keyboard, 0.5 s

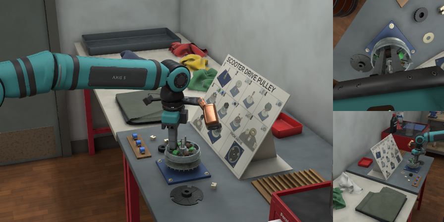R 14 691 1260, 0 100 0, 22 0 98, 15. Base. Camera 786, 0 42 91, 100 1 0

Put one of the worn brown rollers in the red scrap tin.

> d34 r74 s13 q6 l3 x14
